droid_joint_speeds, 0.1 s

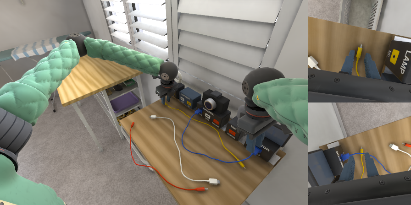R joints 112 17 -112 92 -76 84 -32, 794 36 134, 4 -20 -98, -98 -21 0, 25. L joints 112 70 -121 115 85 -87 149, 659 483 29, -5 20 -98, 97 26 0, 25. Torso joints 539. Camera 459 -151 575, 16 76 -64, 95 -30 -12

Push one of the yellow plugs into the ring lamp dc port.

[0.01, 0.00, 0.01, 0.00, 0.01, 0.01, 0.00, 0.77, 0.04, -0.01, -0.10, 0.01, -0.01, 0.06, 0.02, 0.77, -0.011]
